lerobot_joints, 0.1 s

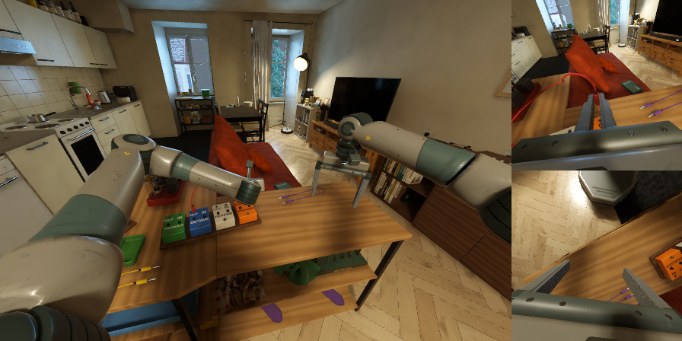R joints 96 10 -82 69 -88 99 -121, 697 -4 252, 1 1 -100, -2 100 1, 128. L joints 100 47 -118 118 23 -90 -65, 723 366 207, 78 45 -43, 51 -86 2, 12. Torso joints 672. Base. Head 25 30. Camera 138 40 643, 78 37 -50, 43 -90 0
{"right_j1.pos": 95.6, "right_j2.pos": 9.7, "right_j3.pos": -82.2, "right_j4.pos": 69.4, "right_j5.pos": -88.3, "right_j6.pos": 99.0, "right_j7.pos": -120.7, "right_grip.pos": 100, "left_j1.pos": 99.8, "left_j2.pos": 46.8, "left_j3.pos": -118.0, "left_j4.pos": 118.5, "left_j5.pos": 23.1, "left_j6.pos": -90.2, "left_j7.pos": -64.7, "left_grip.pos": 10, "t1.pos": 672.0, "forward.pos": 0.0, "left.pos": 0.0, "turn_left.pos": 0.0, "pan.pos": 25.4, "tilt.pos": 29.5}

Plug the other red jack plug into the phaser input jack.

{"right_j1.pos": 95.4, "right_j2.pos": 9.8, "right_j3.pos": -82.3, "right_j4.pos": 69.5, "right_j5.pos": -88.4, "right_j6.pos": 98.9, "right_j7.pos": -120.7, "right_grip.pos": 100, "left_j1.pos": 96.0, "left_j2.pos": 45.7, "left_j3.pos": -120.2, "left_j4.pos": 116.4, "left_j5.pos": 18.9, "left_j6.pos": -88.7, "left_j7.pos": -62.8, "left_grip.pos": 0, "t1.pos": 673.8, "forward.pos": 0.0, "left.pos": 0.0, "turn_left.pos": 0.0, "pan.pos": 25.4, "tilt.pos": 29.5}
